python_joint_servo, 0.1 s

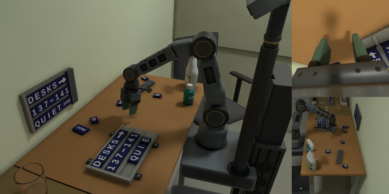R joints -2 9 113 8 53 -58, 463 36 58, 7 12 -99, -82 57 1, 48. Torso joints 467. Base. Camera 111 970 690, 24 -84 -49, -96 -27 0
arm.servo_j([-0.035, 0.164, 1.978, 0.143, 0.928, -1.014])
arm.gripper.move(0.048)
torso.move(0.467)
base.move(0.000, 0.000, 0.000)

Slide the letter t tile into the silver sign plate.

arm.servo_j([0.044, 0.274, 1.833, 0.107, 1.005, -1.329])
